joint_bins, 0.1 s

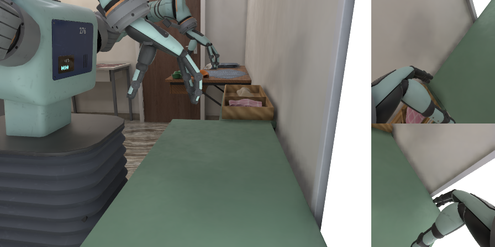R joints 73 98 -49 143 104 -79 79, 385 -236 212, -7 -1 -100, 97 25 -7, 81, tips 12 -10 103, 18 89 104, 3 89 106. L joints 57 101 -33 141 105 -81 79, 391 266 213, -7 1 -100, -99 16 7, 81, tips 12 11 103, 18 -90 104, 3 -90 106. Torso joints 223. Base. Camera 489 -668 297, -15 95 -29, 99 15 -1

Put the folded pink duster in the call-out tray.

128 128 128 128 128 128 128 255 128 128 128 128 128 128 128 128 128 128 129 128 128 128 129 128 255 128 128 128 128 128 128 128 128 128 128 128 128 128
